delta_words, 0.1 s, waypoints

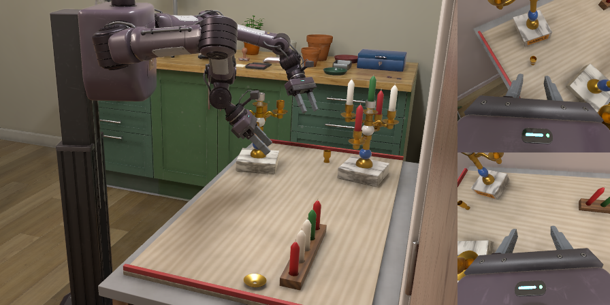R 123 549 1562, 70 71 -9, -14 0 -99, 70. L 312 538 1964, 33 78 -54, -85 0 -53, 44. Base. Camera 729, 0 34 94, 100 -1 0

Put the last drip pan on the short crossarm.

R near 1 tipaway 0 L up 1 cw 1 B498519488
